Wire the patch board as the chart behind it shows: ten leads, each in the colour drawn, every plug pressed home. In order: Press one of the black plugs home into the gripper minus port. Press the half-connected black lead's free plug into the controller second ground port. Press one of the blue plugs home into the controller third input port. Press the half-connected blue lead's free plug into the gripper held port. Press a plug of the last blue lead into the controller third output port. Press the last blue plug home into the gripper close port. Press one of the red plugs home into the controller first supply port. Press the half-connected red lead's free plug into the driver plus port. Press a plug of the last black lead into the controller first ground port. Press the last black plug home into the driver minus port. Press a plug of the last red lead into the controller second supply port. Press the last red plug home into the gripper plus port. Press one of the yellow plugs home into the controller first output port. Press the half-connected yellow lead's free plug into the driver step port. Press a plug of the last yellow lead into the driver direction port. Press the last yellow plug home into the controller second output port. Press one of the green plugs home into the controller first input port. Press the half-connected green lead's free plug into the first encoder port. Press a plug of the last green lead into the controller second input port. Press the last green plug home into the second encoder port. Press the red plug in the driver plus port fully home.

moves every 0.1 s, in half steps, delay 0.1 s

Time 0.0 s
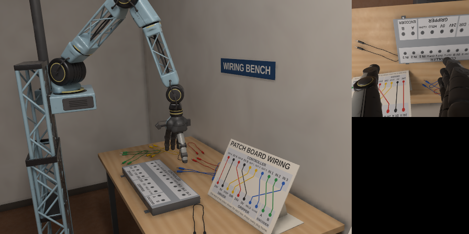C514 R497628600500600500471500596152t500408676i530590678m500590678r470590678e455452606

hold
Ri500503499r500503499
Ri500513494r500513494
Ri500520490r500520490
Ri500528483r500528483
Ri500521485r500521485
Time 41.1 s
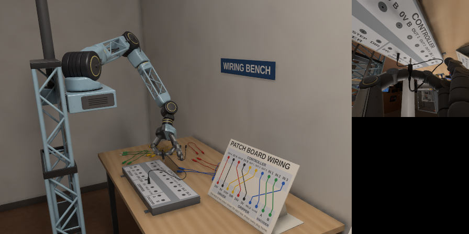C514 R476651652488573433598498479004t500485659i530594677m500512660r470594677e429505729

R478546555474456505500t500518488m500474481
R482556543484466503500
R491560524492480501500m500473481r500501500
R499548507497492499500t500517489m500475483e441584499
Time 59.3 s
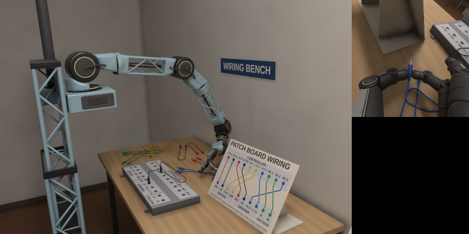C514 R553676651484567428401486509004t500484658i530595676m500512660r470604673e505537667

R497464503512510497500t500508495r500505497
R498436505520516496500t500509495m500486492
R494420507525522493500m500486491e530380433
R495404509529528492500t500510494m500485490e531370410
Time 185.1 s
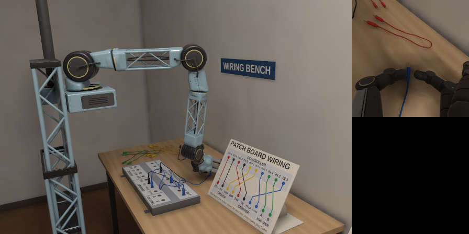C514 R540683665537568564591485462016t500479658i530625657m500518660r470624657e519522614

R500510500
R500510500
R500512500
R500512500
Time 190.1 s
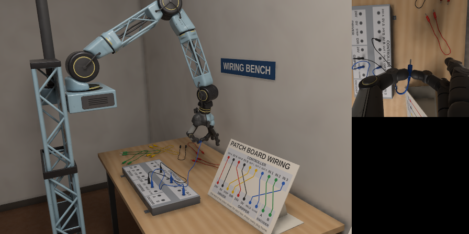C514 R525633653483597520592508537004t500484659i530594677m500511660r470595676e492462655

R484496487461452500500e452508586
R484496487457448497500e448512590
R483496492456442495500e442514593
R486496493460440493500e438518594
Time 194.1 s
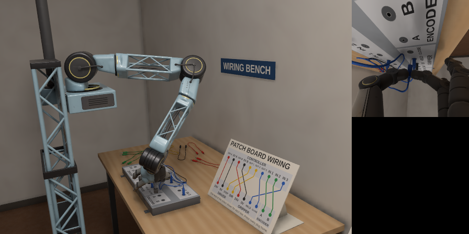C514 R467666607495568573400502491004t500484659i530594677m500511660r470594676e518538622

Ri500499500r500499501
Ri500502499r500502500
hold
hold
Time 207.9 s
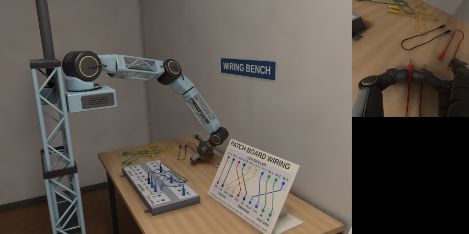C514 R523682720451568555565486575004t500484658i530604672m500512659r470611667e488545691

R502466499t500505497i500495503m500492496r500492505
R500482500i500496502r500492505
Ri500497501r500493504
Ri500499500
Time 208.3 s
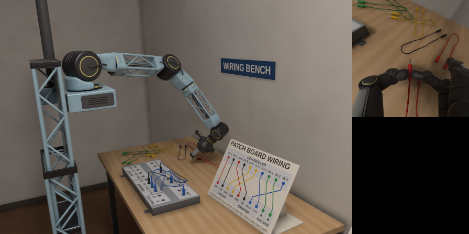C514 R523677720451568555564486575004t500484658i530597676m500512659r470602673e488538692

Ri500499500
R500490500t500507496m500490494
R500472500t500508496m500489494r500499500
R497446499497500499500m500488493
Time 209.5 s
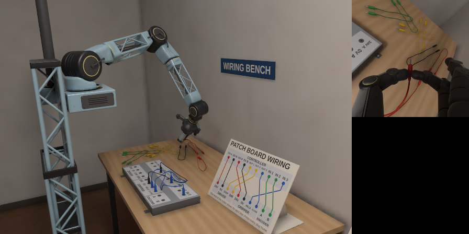C514 R503648713471578556556466576004t500485658i530595676m500512660r470595676e471500706

R395490463492502457500t500516489i500499500m500477484r500499500e413442540
R413494470481506462500t500517488m500475482e403450542
R441498480474508470500e392460547
R460500489470510476500e379472548
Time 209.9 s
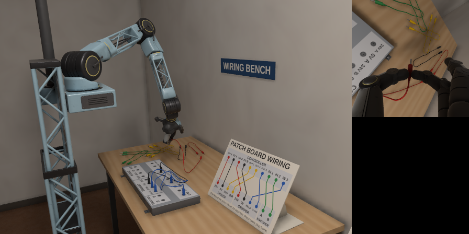C514 R485647706496586551547457577004t500485659i530594676m500512659r470594676e454488714

R465500494468510477500i500501500r500501500e368480547
R467502495467510475500
R470502496467510473500
R472502497467510473500
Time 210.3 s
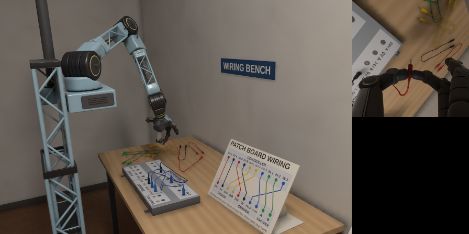C514 R477647704514594530546467582004t500485659i530595676m500512659r470595676e429484723

R473502499467508473500
R476504500465506474500
R476506500464506472500
R473508499463504470500
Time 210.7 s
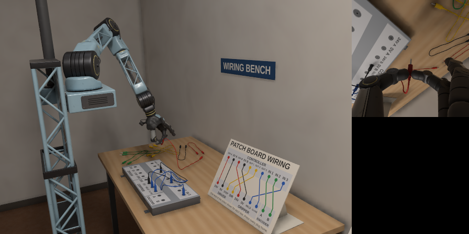C514 R472648702531595506546480587004t500485659i530595676m500512659r470595676e401484729

R469510498464502468500
R467512499463502466500
R463520496463500464500
R453536492466498462500e353612483
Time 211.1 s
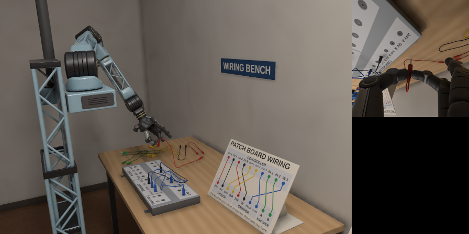C514 R466650700551584481544493589004t500485659i530595676m500512659r470595676e373494730

R447552488471496464500
R461562491483496475500
R481564495493498488500
R496550500
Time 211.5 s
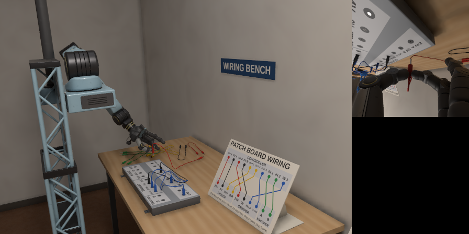C514 R457660697567568469542500591004t500485659i530595676m500512659r470595676e348516727

R499530503
R498512501t500516489i500499500m500477485r500499500
Rt500513492i500498501m500482489r500497501
Rt500509494i500496502m500487493r500496502
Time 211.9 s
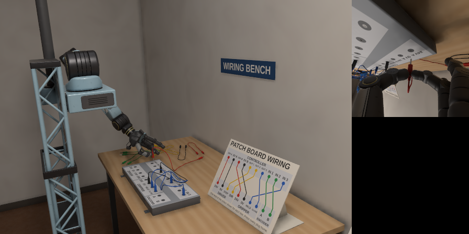C514 R457666697567567469542500591004t500485659i530594676m500512659r470594676e347524727

Ri500498501m500488493r500498501
Ri500500499r500501500
Ri500502499
hold
hold
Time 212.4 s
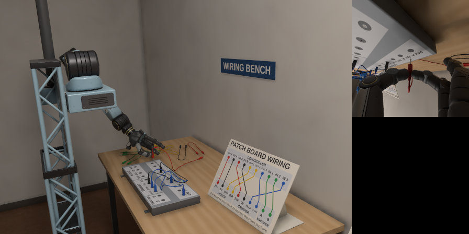C514 R457666697567567469542500591004t500485658i530592677m500512660r470593677e346524727

hold
R498502501501500502500
R494506502
R493508503499500503500
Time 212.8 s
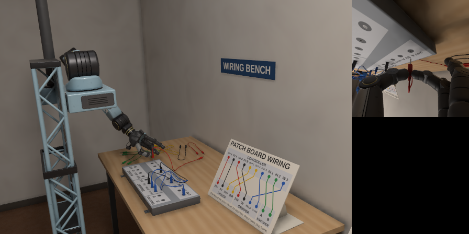C514 R457666698567568469542500591004t500485658i530594677m500512660r470593677e347524727

R492508501500500504500
R494508502
R496510500
R497510499501500502500
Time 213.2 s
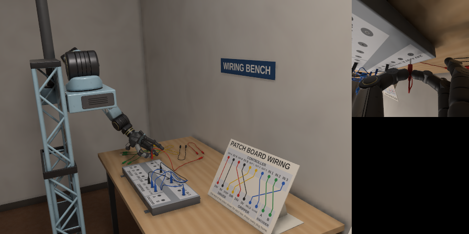C514 R455668698565569469542501591004t500485658i530594677m500512660r470593677e348523727

R500510500
R502510499
R501512497
R499510498
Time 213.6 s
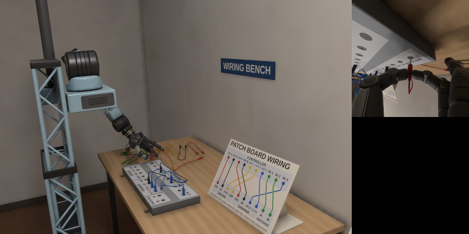C514 R455671698565570469542501591004t500485658i530594677m500512660r470593677e349525727

R500510500
hold
hold
R500498500t500511493i500501500m500483490r500501499
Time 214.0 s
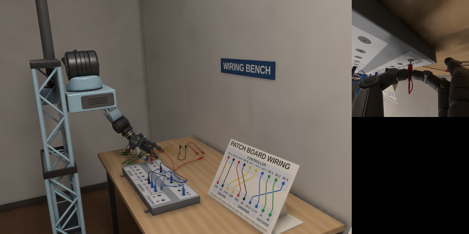C514 R455672698565570469542501591004t500485658i530594677m500512660r470593677e349527727

hold
hold
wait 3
R500502500t500509494i500499500m500487492
R500506500
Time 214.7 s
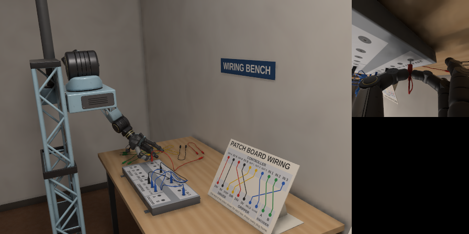C514 R455672698565570469542501591004t500485658i530595676m500512660r470594676e349526727

R500508500m500486492
R502510499t500511493m500484490
R502510499t500506497m500490495
Rt500501500m500499500
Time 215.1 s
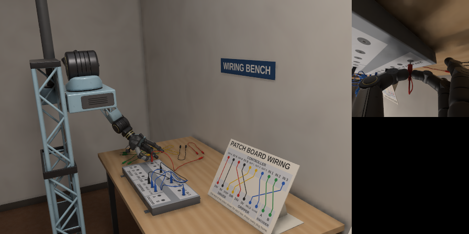C514 R455673698565570469542501591004t500485658i530594677m500512660r470594676e349527727

R500500500t500499500m500501500
R501500497
R503500497t500498500m500502500
R507502497t500498500m500502500
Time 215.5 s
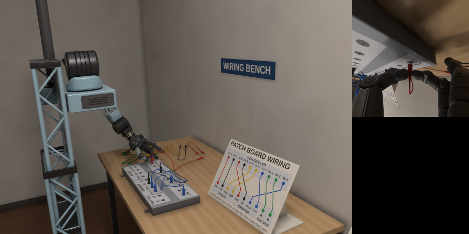C514 R455673698565570469542501591005t500484658i530594677m500513660r470594676e349528727

R508502499t500495500m500505500
R509502496i500514493r500514493
R507502497t500501499i500531480m500496500r500531481
Rt500502499m500495500
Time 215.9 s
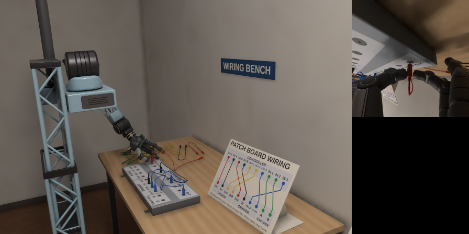C514 R456674698565570469542501591013t500480658i530597675m500517660r470597675e350529728

R500502500
R500502500t500503499i500505496m500497498
R500504500t500510495i500496503m500486492r500499501
R500506500t500516491i500493506m500477484r500495504
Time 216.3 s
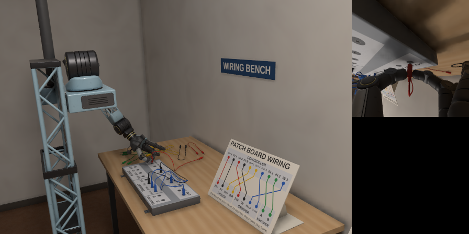C514 R457674698565570469542501591008t500482658i530624657m500513660r470623659e350530728

R500510500t500518489i500492506m500474481r500492507
R500512500t500517490i500492506m500474482r500491507
R500516500i500492506m500474483r500492506
R498520501i500492505r500492505
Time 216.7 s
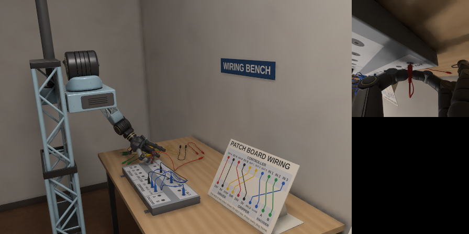C514 R457675697565570469542501591005t500484656i530616664m500513658r470615665e350530728

R498522501i500492505r500494504
R500522500i500492505r500494504
R498520501i500492505r500493504
R499522503i500492505r500496502
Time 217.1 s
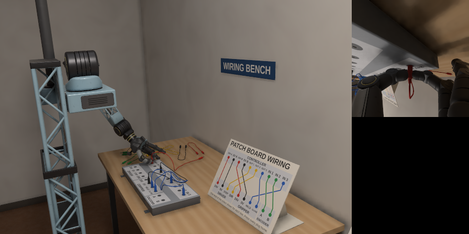C514 R457676697565570469542501591005t500484656i530606670m500513658r470607671e350532728

R499522503i500493504r500498501
Rr500497501
hold
hold
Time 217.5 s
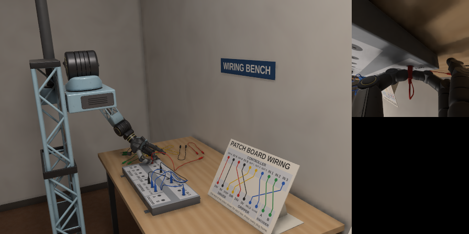C514 R457677697565570469542501591005t500484656i530597676m500513658r470601674e350532728

R499516503t500509496m500484492
R499510503t500501500i500501500m500498500r500502499
R500506500t500499500m500499500
R500500500m500501500
R491482504t500499500i500499500
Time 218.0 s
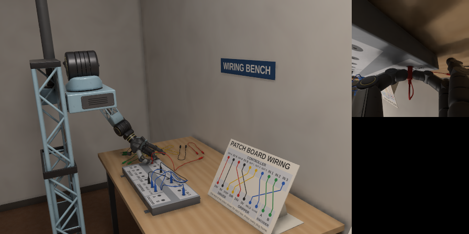C514 R457677697564570469542501591008t500482656i530598676m500514659r470601674e350532728

R480464509500500500500m500501500
R474444511504500509500t500499499
R476432510508500518500t500499500i500510495m500503500r500508495
R481426511510502524500t500499501i500517490m500503501r500515491
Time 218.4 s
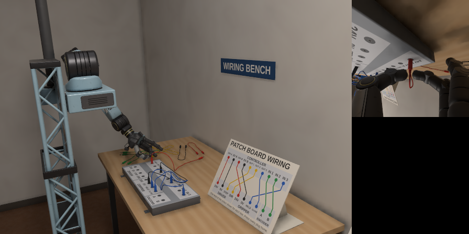C514 R452668699562573471541501591010t500481656i530597676m500515659r470601673e349523727

R490424507510504524500t500499502i500520487m500503501r500516489
R498422505509504520500t500499502i500515489r500514490
R504420505508504518500t500499501i500510492r500510492
R513428505507510517500i500507494
